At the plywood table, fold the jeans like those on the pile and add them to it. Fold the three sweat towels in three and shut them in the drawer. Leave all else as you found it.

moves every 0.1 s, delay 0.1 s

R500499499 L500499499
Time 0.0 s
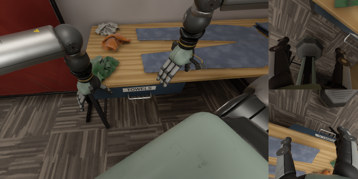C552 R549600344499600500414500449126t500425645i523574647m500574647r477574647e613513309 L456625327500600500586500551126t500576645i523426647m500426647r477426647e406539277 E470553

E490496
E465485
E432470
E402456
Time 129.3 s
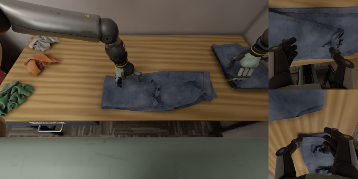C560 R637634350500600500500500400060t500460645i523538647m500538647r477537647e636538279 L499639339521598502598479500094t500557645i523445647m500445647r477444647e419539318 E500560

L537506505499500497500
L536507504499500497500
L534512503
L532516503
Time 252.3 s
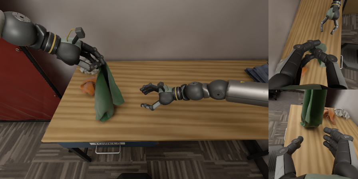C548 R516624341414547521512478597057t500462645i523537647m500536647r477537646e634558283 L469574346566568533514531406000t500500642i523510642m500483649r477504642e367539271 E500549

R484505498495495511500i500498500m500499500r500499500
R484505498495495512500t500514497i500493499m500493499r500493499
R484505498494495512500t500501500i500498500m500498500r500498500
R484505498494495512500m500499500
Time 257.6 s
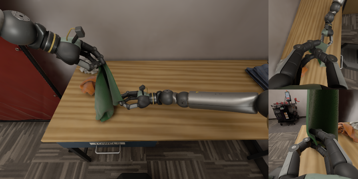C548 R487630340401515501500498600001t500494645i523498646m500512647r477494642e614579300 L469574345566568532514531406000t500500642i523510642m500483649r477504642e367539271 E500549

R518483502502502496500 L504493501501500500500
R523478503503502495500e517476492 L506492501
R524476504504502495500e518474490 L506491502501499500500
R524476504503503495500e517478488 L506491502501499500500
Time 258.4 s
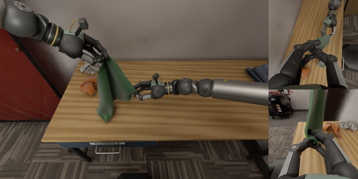C548 R505614344404527510507489599000t500495645i523493643m500513647r477494642e628562290 L472568348566567534515533407000t500500642i523510642m500483649r477504642e370536274 E500549

R522475504503503494500 L505491503501499500500
R522474504503502495500 L505491503
R521474505503502495500 L505491504501499500500
R519473506503503494500e507481488 L505491504
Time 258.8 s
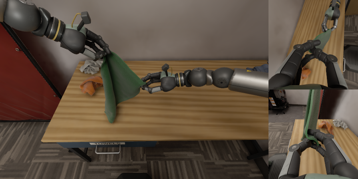C548 R515603347408535516510483598000t500495645i523492642m500513648r477494642e635555282 L474565350566567536515535407000t500500642i523510642m500483649r477504642e372534276 E500549

R517472506504503493500 L505492503502500500500
R516471506504503493500i500498499 L504492504
R515471506503503493500 L503491504502499500500
R515471507503503493500 L504491504502499500500
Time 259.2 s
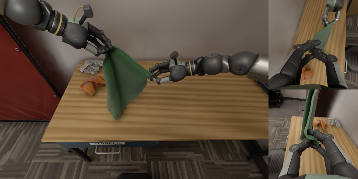C548 R523591350412542522513477596000t500496645i523491642m500514648r477494642e638547276 L477561352565566537516537408000t500500642i523510642m500483649r477504642e373533279 E500549

R514470507504503493500 L504492504502499500500
R513469507504503493500 L504492504502499500500
R511469507504503493500 L503491504e504494503
R511469507503503493500e497481499 L503491505502499499500e505494503
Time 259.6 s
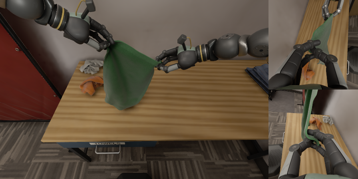C548 R529579353418550529515470594000t500496645i523491642m500514648r477494642e639541273 L478558355565565540517539410000t500500642i523510642m500483649r477504642e375531280 E500549

R511470507503503493500e497481499 L503492505
R512469507504503493500e495482500 L503492505502500500500
R512470507504503493500e495484501 L504491505502500500500
R511470507503503493500e494482502 L504491504502499500500
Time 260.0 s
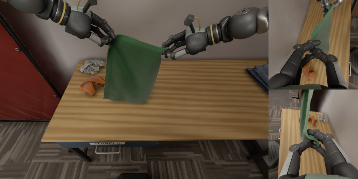C548 R535565357425556535516464592000t500496644i523491642m500514648r477494642e638534272 L480554358565563542518541411000t500500642i523510642m500483649r477504642e377529282 E500549

R510473506503503494500e493483502 L503492503502499500500
R509477505503503495500 L502494503
R506483503502502496500 L501495502501499500500
R504487502501501497500 L501496501
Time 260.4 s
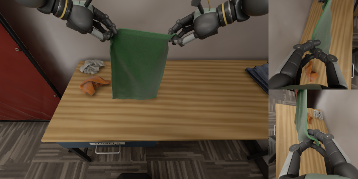C548 R539554360432561541517458589000t500496644i523492643m500514648r477494642e635527272 L481551360565562544518543412000t500500642i523510642m500483649r477504642e378527283 E500549

R503493501 L500498500
hold
hold
R500499498
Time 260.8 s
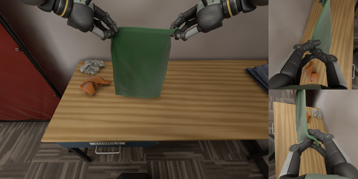C548 R541551361434562542516457589000t500496644i523492643m500514648r477494642e634525272 L482550361564562545519544412000t500500642i523510642m500483649r477504642e379526283 E500549

hold
hold
hold
hold
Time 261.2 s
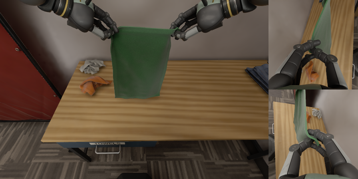C548 R541551361434562542516457589000t500496644i523492643m500514648r477494642e634525272 L482550361564562545519544412000t500500642i523510642m500483649r477504642e379526283 E500549

hold
hold
hold
hold
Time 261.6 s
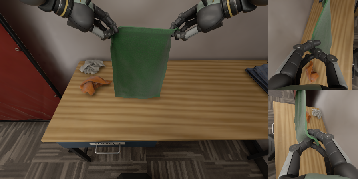C548 R541551361434562542516457589000t500496644i523492643m500514648r477494642e634525272 L482550361564562545519544412000t500500642i523510642m500483649r477504642e379527283 E500549

hold
hold
hold
hold
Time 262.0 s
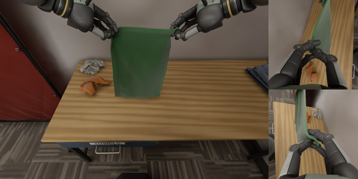C548 R541551361434562542516457589000t500496644i523492643m500514648r477494642e634525272 L482550361564562545519544412000t500500642i523510642m500483649r477504642e379527283 E500549

B502499500
B510494501
B523485502
B533478502
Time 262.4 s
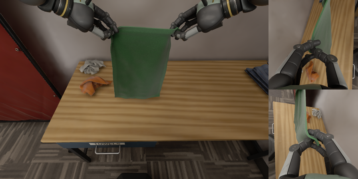C548 R541550362434562543516456589000t500496644i523492643m500514648r477494642e635525273 L482550361564562545519544412000t500500642i523510642m500483649r477504642e380527285 E500549

B537476502
B534479502
B522486501
B509494501
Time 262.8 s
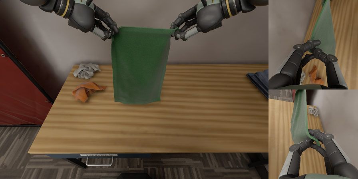C549 R540552362434562542517457589000t500496644i523492643m500514648r477494642e633525271 L482551361564563544519543412000t500500642i523510642m500483649r477504642e378526282 E500549

hold
hold
hold
hold
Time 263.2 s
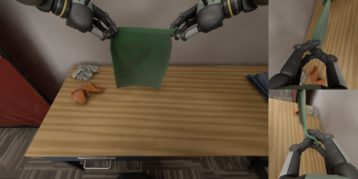C548 R540550361434562543516456588000t500496644i523492643m500514648r477494642e635525272 L482550360564562545519544412000t500500641i523510642m500483649r477504642e379527284 E500549

hold
hold
hold
hold
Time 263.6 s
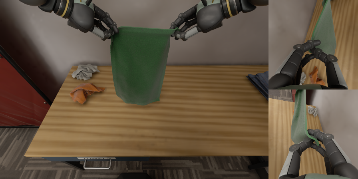C548 R541551361434562542516457589000t500496644i523492643m500514648r477494642e634525271 L482551361564563545519543412000t500500641i523510642m500483649r477504642e379526283 E500549

hold
R500500500 L500500500
hold
R499501503 L499500502
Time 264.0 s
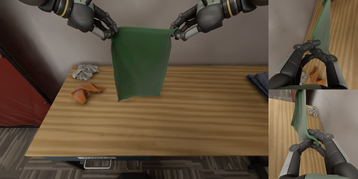C548 R541551361434562543516457589000t500496644i523492643m500514648r477494642e635525272 L482551361564562545519544412000t500500641i523510642m500483649r477504642e379527284 E500549

R497501506 L496501505
R495503511 L494503511
R494505517500500499500 L493505518
R493506521 L492506521500500501500
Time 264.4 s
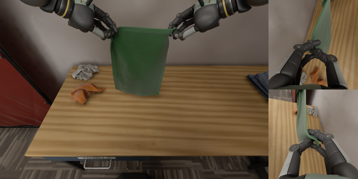C548 R539552365434562542516457589000t500496644i523492643m500514648r477494642e633524275 L481552364564562545519544412000t500500641i523510642m500483649r477504642e380527285 E500549

R493507522500501499500 L492507522
R493506521 L493506521
R492505520 L492505520
R492505520e485496516 L492506520500500501500e508498508
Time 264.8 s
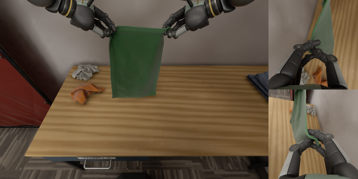C548 R536555374436564542516457589000t500496644i523492643m500514648r477494642e627523282 L478555374564563544518544412000t500500641i523510642m500483649r477504642e382528288 E500549

R493506520501501499500 L493506520
R493508518 L493508519
R494513515 L494514515501500501500
R495517509500500499500 L495517508
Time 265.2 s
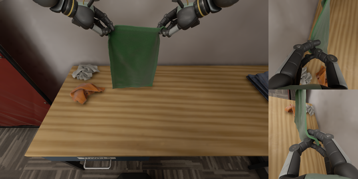C548 R533559384436564543516456589000t500496644i523492643m500514648r477494642e621522288 L475559383563564544518543412000t500500641i523510642m500483649r477504642e385529291 E500549

R497521500 L497520500500499501500
R499522493 L498522493
R501520488501501499500 L500521489500500501500
R501519485500500499500e505505497 L501519486
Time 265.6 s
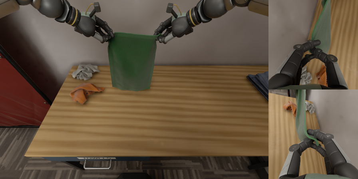C548 R531568385437565543516456589000t500496644i523492643m500514648r477494642e621526290 L473568385562564545518544412000t500500641i523510642m500483649r477504642e384533292 E500549

R500518484499499499500 L500518484499500501500
R500517483498500499500 L499517483498500501500e494504495
R500517481498500499500 L499516481498500501500
R501515480498499499500 L500515480498501501500
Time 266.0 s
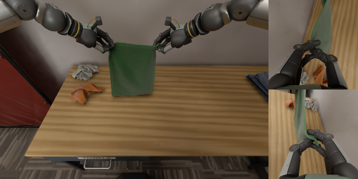C548 R531577379438566543516457589000t500496644i523492643m500514648r477494642e624528288 L473577379561566543517543411000t500500641i523510642m500483649r477504642e381536289 E500549

R501515479 L500515480498501501500
R500514480498499500500 L500515480
R500515480498499499500 L500515480498500501500
R500514480498499499500 L500514480498501501500
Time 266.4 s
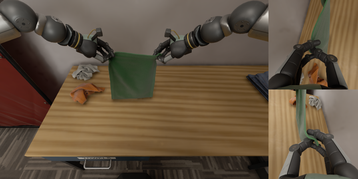C548 R531584371439568540514460590000t500496644i523492643m500514648r477494642e628531286 L473584370561568541516541410000t500500641i523510642m500483649r477504642e377539286 E500549

R500515479498499499500 L500515480498501501500
R501515480498500499500 L500515480498500501500
R501515480498500499500e505504495 L500514479498501501500
R500515480498499500500e504503495 L499514480498501501500e495502494
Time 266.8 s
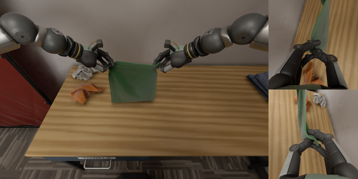C548 R531591362440570538513462591000t500496644i523492643m500514648r477494642e631534283 L474591362560570539514538409000t500500642i523510642m500483649r477504642e374542283 E500549

R500514480498499500500 L500515480498500501500
R500514480498499499500 L500514480498500500500
R500514480498499499500 L500515480498501500500
R500514479498499499500 L500515480498501501500
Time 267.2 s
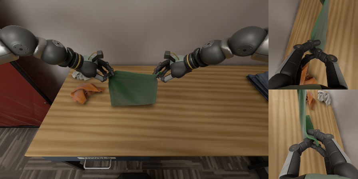C548 R531598354440572535512464593000t500496644i523492643m500514648r477494642e633536280 L473597354560571537514536408000t500500642i523510642m500483649r477504642e372544280 E500549

R500514479498499499500 L500515480498501501500
R501515480498499500500 L500514480498501501500
R501515480497499500500 L500514480497500501500
R500513479497499499500 L500514480497500501500
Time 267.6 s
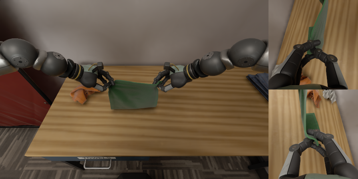C548 R531604345440573533511467594000t500496644i523492643m500514648r477494642e635539278 L474604345560573533512533406000t500500642i523510642m500483649r477504642e370547277 E500549

R500513479497499499500e502500497 L500514479497501501500
R500514479496499499500e502501498 L499513479496502501500
R500512479496499499500 L499512479496501501500
R500512479497499499500 L500513479496501501500
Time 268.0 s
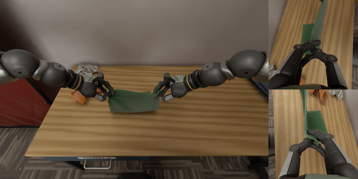C548 R531611337441576528509472595000t500496644i523492643m500514648r477494642e637541277 L474611336559575529510529405000t500500642i523510642m500483649r477504642e368549275 E500549

R501513478496499499500 L500514479496501501500
R501512479496498499500 L500513479497501501500e499501497
R500513479496498499500 L500512479497501501500
R500513479496499499500e502502499 L500512479496501501500
